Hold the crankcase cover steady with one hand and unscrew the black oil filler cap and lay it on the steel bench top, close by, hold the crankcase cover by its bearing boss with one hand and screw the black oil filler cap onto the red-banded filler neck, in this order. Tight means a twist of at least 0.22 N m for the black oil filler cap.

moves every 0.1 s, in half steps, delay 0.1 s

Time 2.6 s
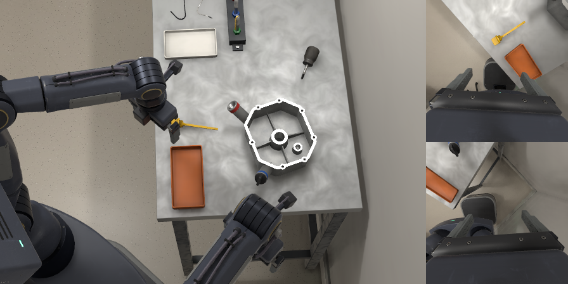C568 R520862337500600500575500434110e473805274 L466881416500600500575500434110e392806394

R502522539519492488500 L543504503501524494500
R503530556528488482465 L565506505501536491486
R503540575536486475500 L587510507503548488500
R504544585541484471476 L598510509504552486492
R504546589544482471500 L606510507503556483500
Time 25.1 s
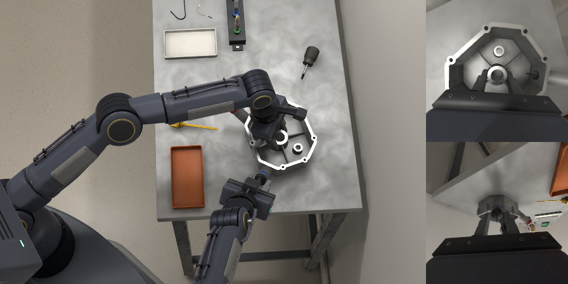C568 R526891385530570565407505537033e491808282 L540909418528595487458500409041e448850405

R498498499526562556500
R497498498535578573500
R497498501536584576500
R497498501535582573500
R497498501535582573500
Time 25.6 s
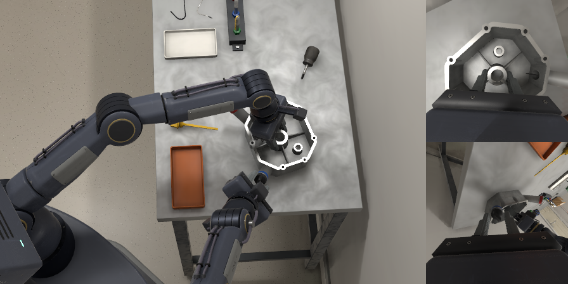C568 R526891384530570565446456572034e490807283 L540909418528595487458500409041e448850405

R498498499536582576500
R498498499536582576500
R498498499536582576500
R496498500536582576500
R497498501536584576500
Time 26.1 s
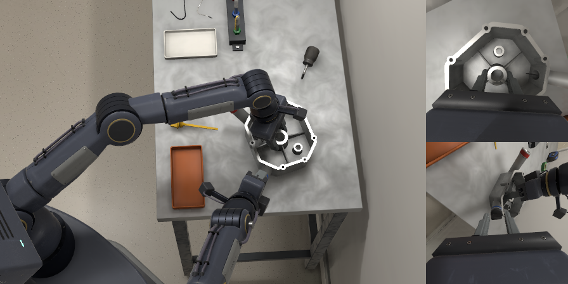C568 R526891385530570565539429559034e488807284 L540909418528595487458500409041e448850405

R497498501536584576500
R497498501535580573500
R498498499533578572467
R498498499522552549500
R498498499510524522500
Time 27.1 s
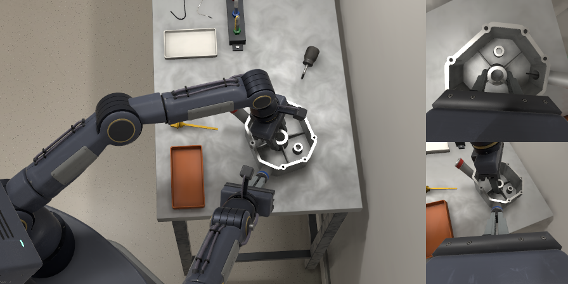C568 R526891384530571564595481477005e486806285 L540909418528595487458500409041e448850405

hold
R497498501486468470500
R498498499474436439500
R498498499464418424500
R498498499464418424500
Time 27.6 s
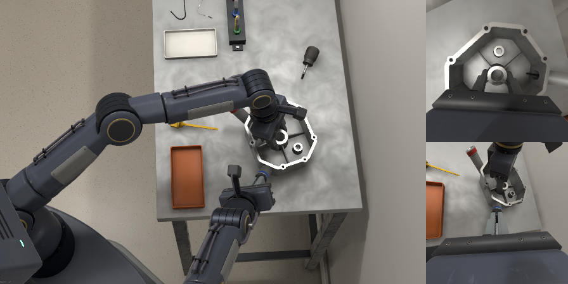C568 R526891385530570564589455508005e486806285 L540909418528595487458500409041e448850405

R498498499464416424500
R498498499464416424500
R498498499464416421500
R498498499464416421500
R498498499466418422500
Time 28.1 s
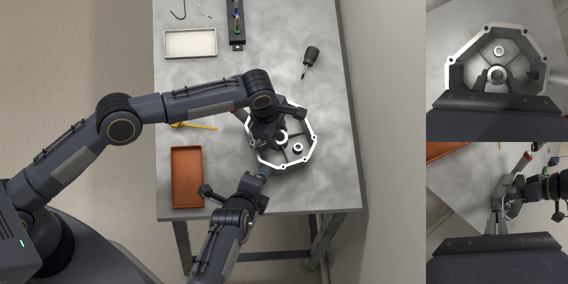C568 R526891384530571564515430570005e488807284 L540909418528595487458500409041e448850405

R500498500466416422500
R500496500466416422500
R500496500464418424500
R500496500464416421500
R500496500467422428500
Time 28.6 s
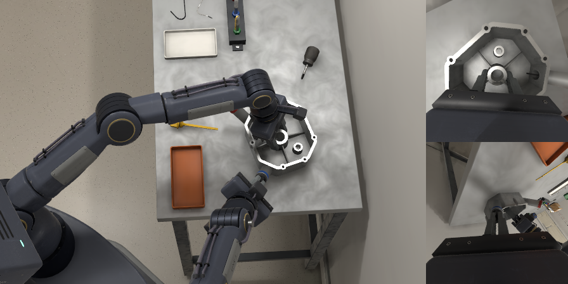C568 R526891384530571564426475562005e489807283 L540909418528595487458500409041e448850405

R497496501480448452500
hold
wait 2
R497498501500500500531
hold
hold
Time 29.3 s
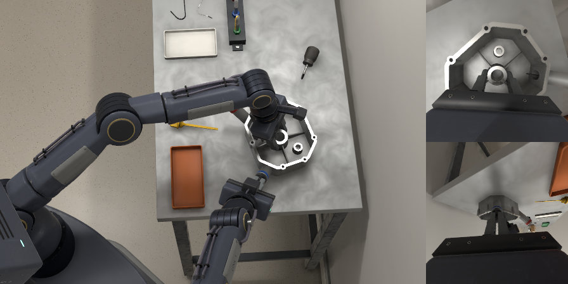C568 R526891384530571564408505538005e490808282 L540909418528595487458500409041e448850405

hold
R498498499
hold
R499498497502518515500
R499496497504548543500
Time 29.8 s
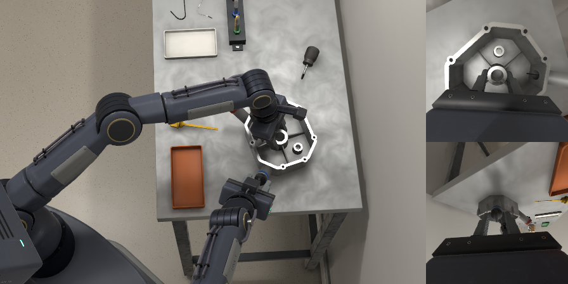C568 R526891384530571564408504538036e490808282 L540909418528595487458500409041e448850405

R497494498505574564500e518506509
R493494496505586569500
R494494494504590566500
R496494495503592560500
R498494496502594558500
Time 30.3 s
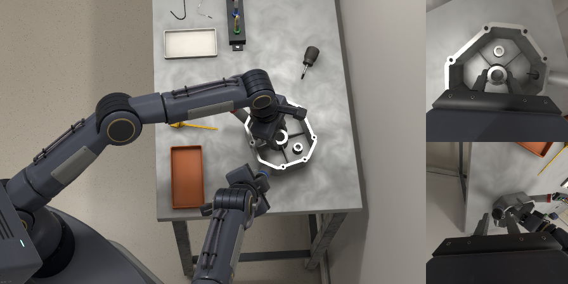C568 R525890384526584548462463585036e493809285 L540909418528595487458500409041e448850405

R497496498500600554500
R497496498498600548500
R497498498497604543500
R498498499498606538500
R498500499493608534500
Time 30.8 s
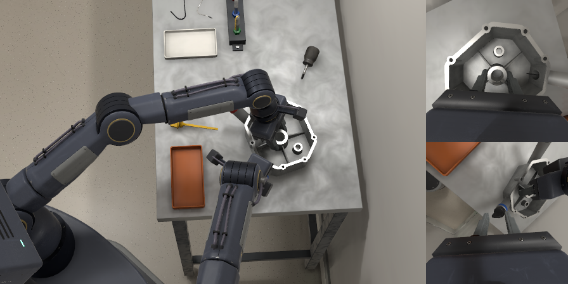C568 R525889383520594526556467576036e497810293 L540909418528595487458500409041e448850405

R498502499493608531500
R498504499493606524500
R498504499490610517500
R497504498487610513500
R498502499489586510465e512514542
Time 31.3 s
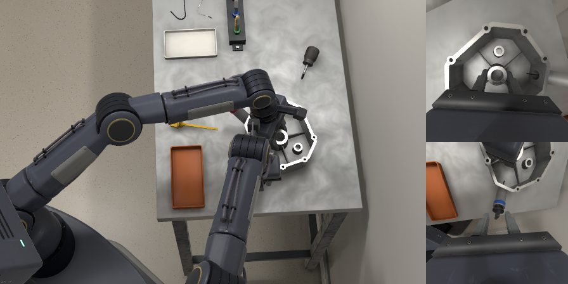C568 R525890383512599503599488496036e500812305 L540909418528595487458500409041e448850405

R498500499495546504500
R498500499
hold
hold
hold
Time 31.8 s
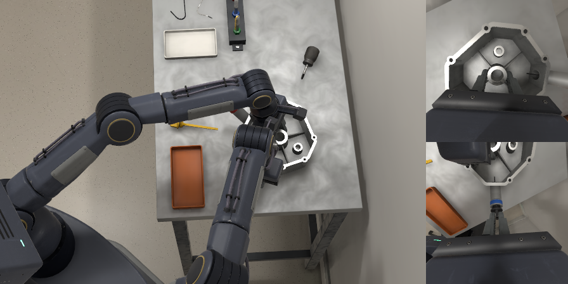C568 R525890383509600497594490467005e501814311 L540909418528595487458500409041e448850405

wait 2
R497496498
R495492492
R495492492
R496494495
hold
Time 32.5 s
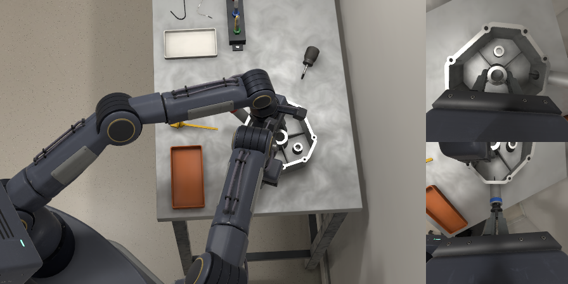C568 R525890382509600497594490467004e501813309 L540909418528595487458500409041e448850405

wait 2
R496492495 L498498499500500500511
R492486486
R487472476
R483460463
R475446452
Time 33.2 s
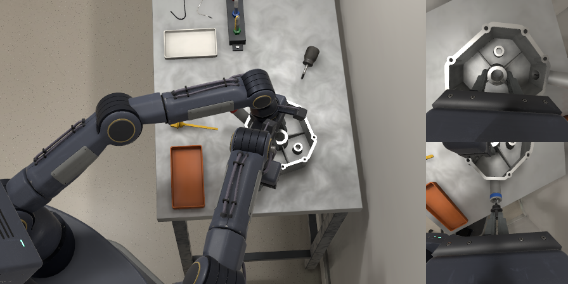C568 R524887379509600497594490467004e499812307 L540909418528595487458500409043e448850405

R471440444
R471438444
R473448453502498501500 L496496500
R475484483514492499500 L494488501
R478526517529484499500 L491476504
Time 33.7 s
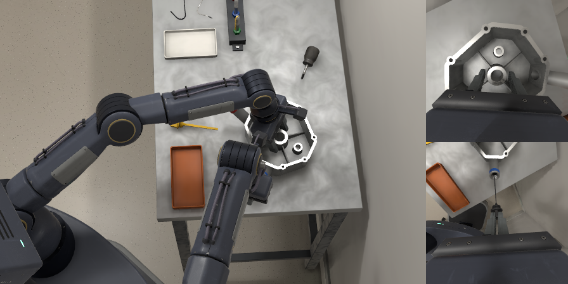C568 R518873366510600498594490468004e490807293 L540909418528595487458500409052e448851405

R479560546542478500500 L484454507
R479574560549474500500 L479436508
R481580566553472498500 L478426510501492498500
R479578565553472498500 L480430509502482497495
R479578560550474498500 L488442509504464493500
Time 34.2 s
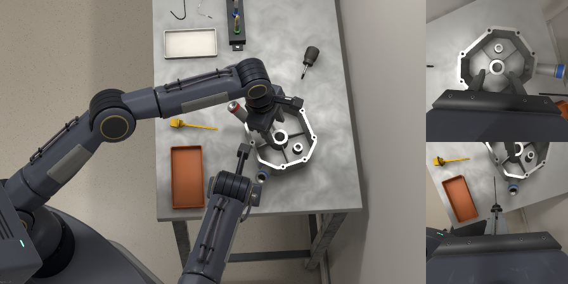C568 R513887377507594534599498485004e487806286 L536897420528595488460500408052e444844405

R484578553543478498500 L495454509505450491490
R490574531529486499500 L498462508506442490500
R496570514514494499500 L498462508507440488486
R498550503506498499500 L496462507507440488500
R497532501 L495462509507440488496
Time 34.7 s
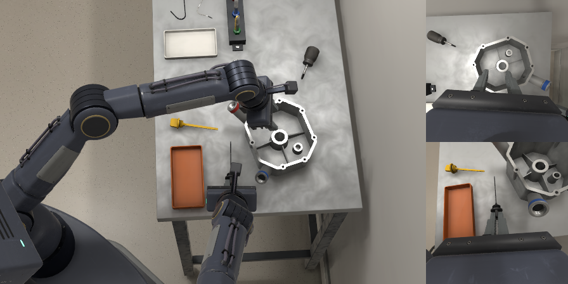C568 R509907388500579561600500500004e498811292 L535885422537593507501507400038e437831400

R498516499 L495464509506440490500
R497508501 L495466509506444490500
L496472507505458491500
R498502499500500500523 L495480504503472495500
R498502499 L496492502501486498500
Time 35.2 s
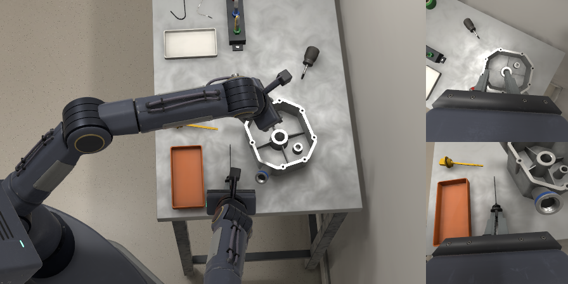C568 R509911388500578562600500501004e501812294 L535877424537588530548509413034e436825390

R498502499497500501500
hold
hold
hold
hold
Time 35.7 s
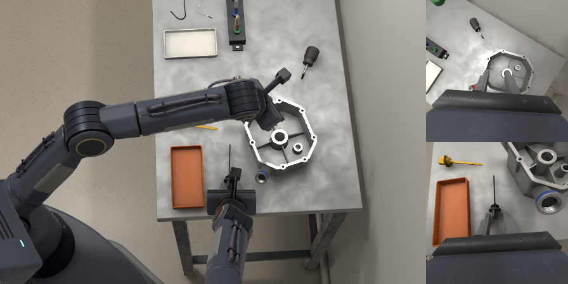C568 R509912388499579562600500501027e501812295 L534876424535588532553509416034e437825389

hold
hold
R498486496
R499472490 L497498498501498498500
R500450481 L493498493501494498500
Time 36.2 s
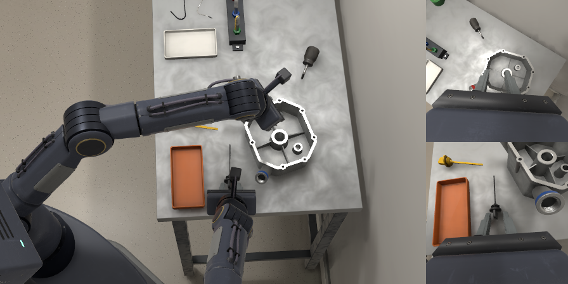C568 R509911388499579562600500501027e501812294 L534876424535588532553510416034e437825389

R508436472500500500507 L486498484501488498500
R525432459 L478498468502476497500
R544438452500500500514 L469500451504466493500
R557442446 L460504435505454491500
R561446443500500500519 L453508431506448490500e487476433
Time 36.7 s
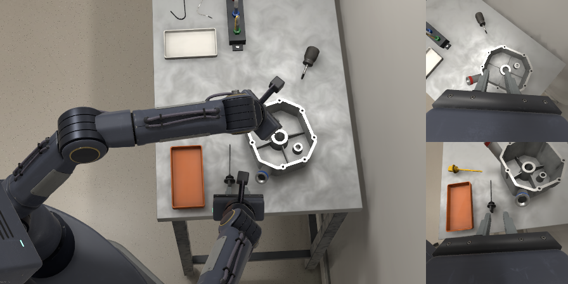C568 R515897379500579562600500500030e490808282 L531876418532586539566509426034e435821382

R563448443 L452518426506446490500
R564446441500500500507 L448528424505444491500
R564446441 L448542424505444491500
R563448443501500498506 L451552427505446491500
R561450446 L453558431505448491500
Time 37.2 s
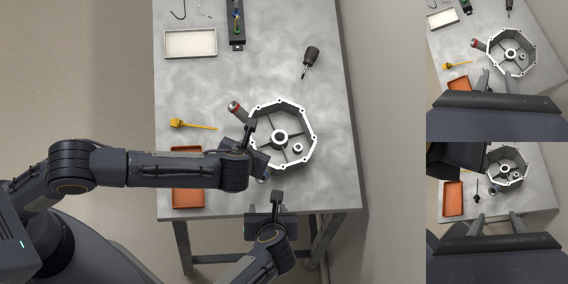C568 R531883365499579562600500501056e480805278 L519882399517582555593505464034e433817364

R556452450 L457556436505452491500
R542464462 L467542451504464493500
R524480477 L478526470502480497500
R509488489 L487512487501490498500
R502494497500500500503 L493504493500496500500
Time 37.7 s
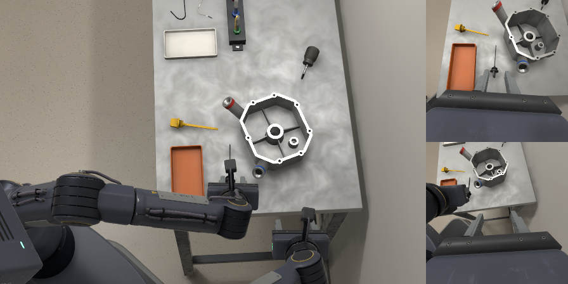C568 R544873354500578562600500501061e480805278 L510895385501579562600500499034e436821350

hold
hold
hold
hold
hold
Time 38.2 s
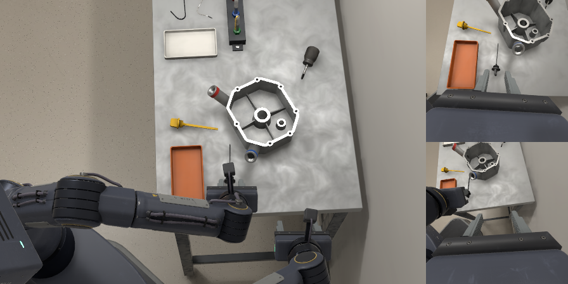C568 R545873353500578562600500501064e480805278 L510895385499579562600500501034e436821350

hold
L496512502499500497497
L495526504500500496494
L495544509501500494500
L496552510500500493500
L496548510
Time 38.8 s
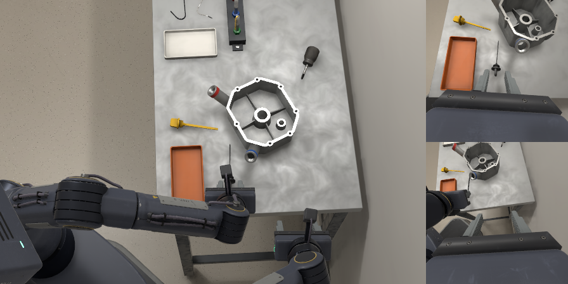C568 R545873353500578562600500501064e480805278 L509902386502578562600497501029e437822349

L496534507
L497526505
L497524505
L500518504
L499510502
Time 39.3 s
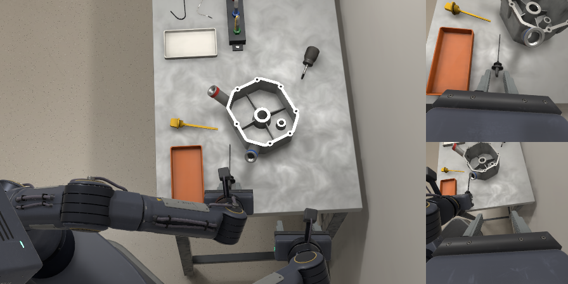C568 R545873353500578562600500501064e480805278 L509911387503579562600496501028e440825349

hold
L497500501
hold
L497498501501502498472
hold
L497498501500500500500
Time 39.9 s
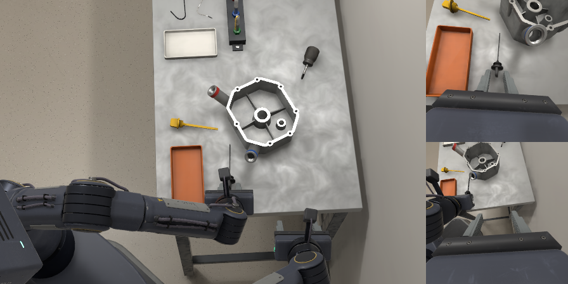C568 R545873353500578562600500501064e480805278 L509912388503579562600495500028e440825349

hold
hold
hold
hold
hold
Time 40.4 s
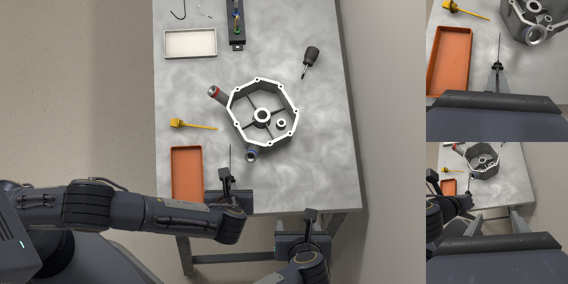C568 R545873353500578562600500501064e480805278 L509912388503578562600496500004e440825349

L498490499
L498478499
L498458499
L498440499
L497422501
L497412501
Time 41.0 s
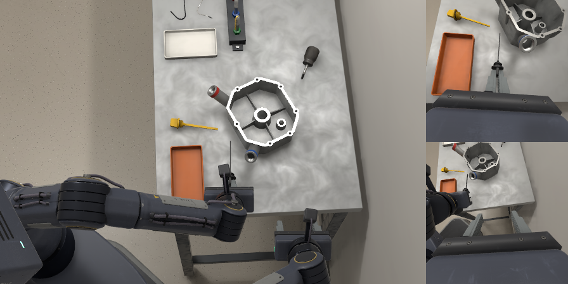C568 R545873353500578562600500501064e480805278 L509904388503579562600495500004e437822349

L496406502500502500500
R497498501 L494414506499504502500
R496500510498502499500 L492426516497514505500
R495504523497506501500 L488440528496524510500
R490512548494510501500 L481460542494538513500
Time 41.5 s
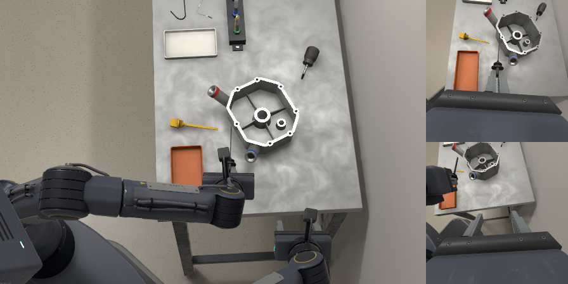C568 R545873354500579562600500500064e480805278 L509883389505579561600497496004e430816353

R487520567492514502500 L477474552492548516500
R484526587489520503500 L476482558488554519500
R484530598489524503500 L474484557487554520500
R482530606489524503500 L473484559487556520500
R481528603489524503500 L473484559490556520500
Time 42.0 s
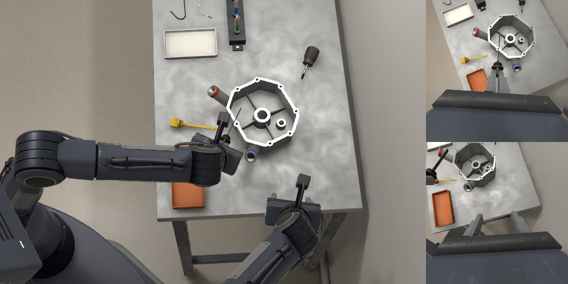C568 R542879372507583555599501486064e490808281 L504876402516585549589509455004e418808369

R482530606487524502500 L472484560490556520500
R482530606487524502500 L471484559489556521500
R481530603487524502500 L471482559487558520500
R483526593490524501500 L469484558487556520500
R486520569493518500500 L469484558490556520500
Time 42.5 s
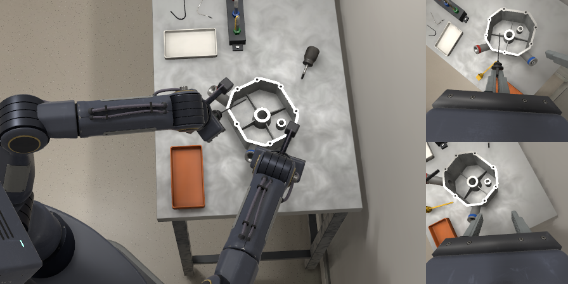C568 R538887399515589543594501466064e504814302 L497872417520593531554516418004e409807385

R491512546496510500500 L469484558490558520500
R496504521497506501500 L469484558490558520500
R498500508 L469484558489556521500
L467484557489556521500
R498500499 L468484556488556519500
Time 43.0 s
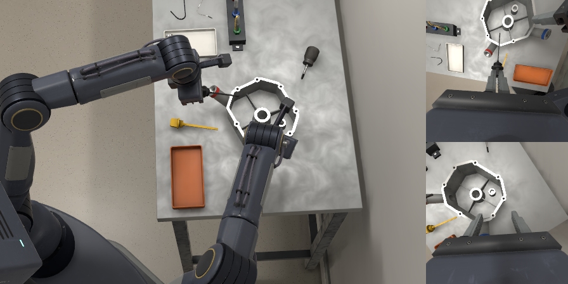C568 R536890410518591538590500457064e505817314 L489868433514598513505512401004e408811397

L470486557488554519500
L476492551491550518500
R498498499 L496508530494538513500
L512522507498522508500
L519526495
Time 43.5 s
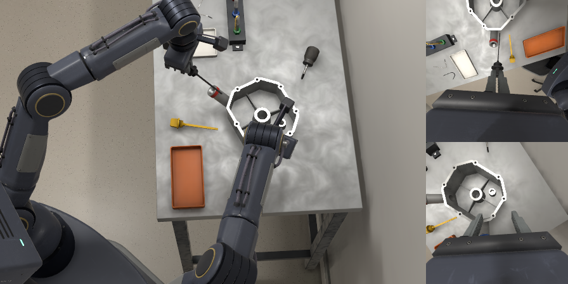C568 R536890410518591538590500457064e505817314 L484866445502600500462501408004e415820407

L517518492
L509510494
L503504495
hold
hold
